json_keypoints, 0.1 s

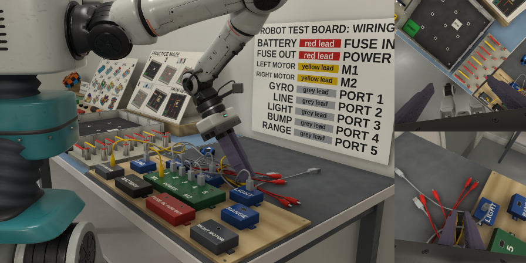R 124 -529 42, -24 -47 -85, -89 46 -1, 17. L 439 -43 330, 0 0 -100, 0 -100 0, 128. Base. Camera -709 -447 364, 97 4 -25, 4 -100 0
{"right": {"points": [152.4, -471.9, 143.4, 140.2, -537.1, 41.7, 107.4, -520.0, 41.4]}, "left": {"points": [438.6, -42.5, 450.3, 438.9, -116.6, 330.3, 438.6, 31.4, 330.2]}, "base": [0.0, 0.0, 0.000]}

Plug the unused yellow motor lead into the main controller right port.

{"right": {"points": [159.3, -465.3, 137.3, 151.7, -535.2, 38.3, 117.3, -521.6, 38.3]}, "left": {"points": [438.8, -42.7, 450.1, 439.0, -116.7, 330.2, 438.8, 31.3, 330.1]}}
